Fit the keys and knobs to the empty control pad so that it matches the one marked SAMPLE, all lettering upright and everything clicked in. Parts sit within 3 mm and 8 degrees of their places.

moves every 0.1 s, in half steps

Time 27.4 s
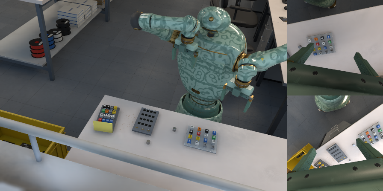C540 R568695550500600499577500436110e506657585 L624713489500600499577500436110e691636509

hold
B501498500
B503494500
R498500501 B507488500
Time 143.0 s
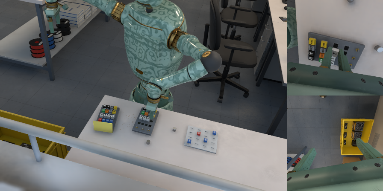C540 R384693624499600499494499400110e411661688 L531757507502600507473508404017e586657497

L500502500519498496500
L500500500511500499500
hold
hold
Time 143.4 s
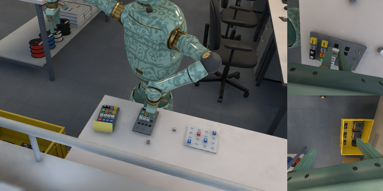C540 R384693624499600499494499400110e411661688 L531757507503599514473514405017e586658496

hold
L502520503
L503536505
L502532503
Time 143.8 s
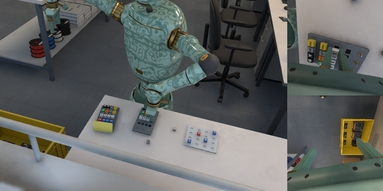C540 R384693624499600499494499400110e411661688 L531762507504599514473515405017e584659495

L500516500
L500508500
L500508500
hold
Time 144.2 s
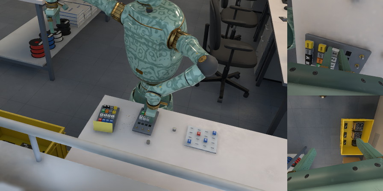C540 R384693624499600499494499400110e411661688 L531764507504599514473514405017e582661495

hold
hold
L500500500500500500510
hold
hold
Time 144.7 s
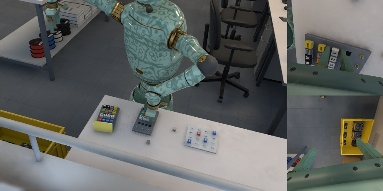C540 R384693624499600499494499400110e411661688 L531764507504599514473514405027e582661495

L501500502
L501498502
L501492502
L500482500
L500472500
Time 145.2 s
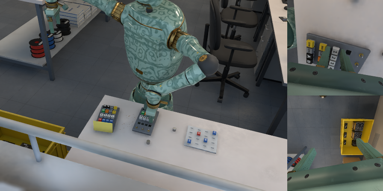C540 R384693624499600499494499400110e411661688 L531762507503599514474514405027e583660495

L502468499498500501489
L503474501483502503500e516486507
L502482499471502505500
L500490500478500506500
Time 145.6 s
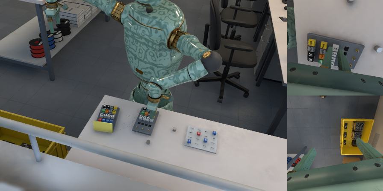C540 R384693624499600499494499400110e411661688 L531757507501600500473500404016e586657497

hold
hold
L500500500
hold
hold
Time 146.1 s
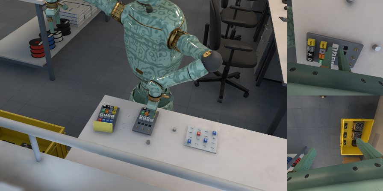C540 R384693624499600499494499400110e411661688 L531757507500600499473499404016e586656497

L500514500500500500492
L497526499
L497526499
L500518500
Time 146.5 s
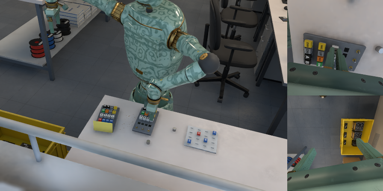C540 R384693624499600499494499400110e411661688 L530761507500600499473499404006e583658496

L502516499
L502518499
L502518499
hold
hold
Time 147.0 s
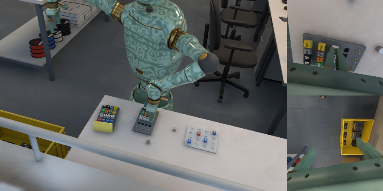C540 R384693624499600499494499400110e411661688 L530762507500600499473499404006e583659495

L502508499
L502500499
L502490499
L506480499498504501520
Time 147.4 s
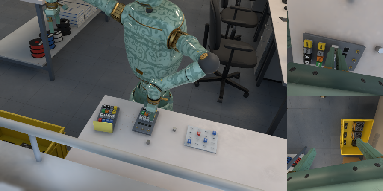C540 R384693624499600499494499400110e411661688 L530760506500600499473499404006e583658496

L533478493498522501500
L558482486501540502500e595516527
L564488483501544502500e604534534
L557492484500540500500e591542536
